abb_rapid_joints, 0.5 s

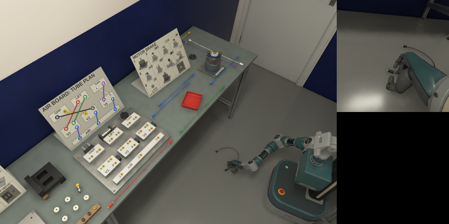R joints 32 27 -75 95 -8 -68 125, 520 6 57, 29 40 -87, 81 -59 0, 16, tips 17 25 106, 17 69 108, 7 43 74, -10 40 66, -22 39 60. Torso joints 46. Base. Camera 584 1108 2100, 27 -56 -79, -90 -44 0
MoveAbsJ [31.9,26.7,-74.5,95.4,-8.0,-68.5,124.7], vmax, fine, tool0;
g_MoveTo 16.0;
Set_thumb [17.5,25.1,106.4];
Set_index [17.1,69.1,107.7];
Set_middle [6.5,43.2,74.5];
Set_ring [-9.7,40.1,66.1];
Set_little [-21.7,38.8,60.1];
Set_torso [46.5];
Set_base [0.0,0.0,0.0];

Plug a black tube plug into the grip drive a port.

MoveAbsJ [32.4,26.8,-75.5,92.0,-8.2,-64.9,125.7], vmax, fine, tool0;
Set_thumb [17.4,25.3,107.2];
Set_middle [6.5,43.5,74.3];
Set_little [-21.6,38.7,60.1];
